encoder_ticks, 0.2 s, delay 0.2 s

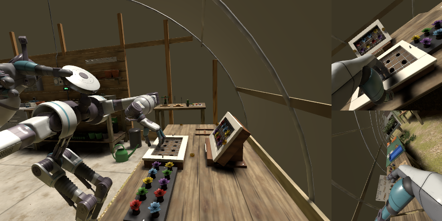R joints 37 80 47 129 42 -98 142, 574 -613 471, 98 -4 -17, -8 -97 -22, 119, tips 21 -14 152, 33 129 154, 9 130 155. L joints 132 30 -93 124 54 -91 94, 660 -37 67, 6 2 -100, -100 0 -6, 46, tips 21 -24 153, 34 -91 155, 9 -90 155. Torso joints 291. Base. Camera 950 -925 445, -22 96 -18, 98 21 -6
2472,2957,2586,3518,2524,936,3658,119,21,-14,152,33,129,154,9,130,155,3548,2393,988,3464,2664,1012,3117,46,21,-24,153,34,-91,155,9,-90,155,291,0,0,2048

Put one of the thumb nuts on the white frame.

2441,2905,2551,3550,2461,1040,3610,98,22,-1,154,34,113,155,9,116,154,3570,2428,1021,3473,2703,1013,3071,45,22,-26,153,34,-91,155,9,-91,155,291,0,0,2048
